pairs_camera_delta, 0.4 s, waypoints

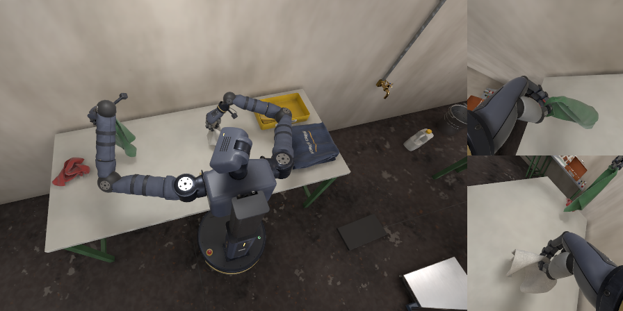R -117 -163 1458, -4 50 86, -90 36 -26, 5, tips 17 39 123, 21 58 125, 5 59 125, -13 54 121, -28 56 109. L -610 -165 1168, -12 45 88, 82 54 -17, 2, tips 18 -41 123, 21 -60 126, 4 -56 124, -13 -52 122, -27 -55 109. Base. Camera 2170, 5 -50 -87

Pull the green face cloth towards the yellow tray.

R: position x=+0 y=+0 z=+0 grip=-4 thumb thumb_x=+0 thumb_y=+13 thumb_z=-5 index index_x=-1 index_y=-9 index_z=-3 middle middle_x=+0 middle_y=-4 middle_z=-2 ring ring_x=+0 ring_y=+0 ring_z=+0 little little_x=+0 little_y=+0 little_z=+0 | L: position x=+0 y=+0 z=+0 grip=-2 thumb thumb_x=-1 thumb_y=-12 thumb_z=-5 index index_x=+0 index_y=+11 index_z=-4 middle middle_x=+0 middle_y=+3 middle_z=-1 ring ring_x=+0 ring_y=+0 ring_z=+0 | base forward=+0 left=+0 turn_left=+0.0
